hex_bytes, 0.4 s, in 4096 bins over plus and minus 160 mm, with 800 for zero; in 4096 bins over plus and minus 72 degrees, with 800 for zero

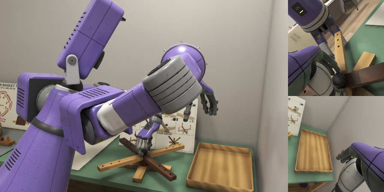R 182 318 935, 0 100 0, 76 0 65, 96, tips 15 -12 123, 21 106 124, 4 106 125, -13 107 122. L 4 603 1250, 1 100 1, 68 -1 74, 41, tips 15 -19 124, 24 -75 125, 6 -75 125, -10 -41 64. Base. Camera 699, 0 26 97, 100 0 0

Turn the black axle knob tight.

80080080080080080000080080080080080080080080080080080080080B7FA7FC80180A2C393B800800800800800800800800800800800800800800800
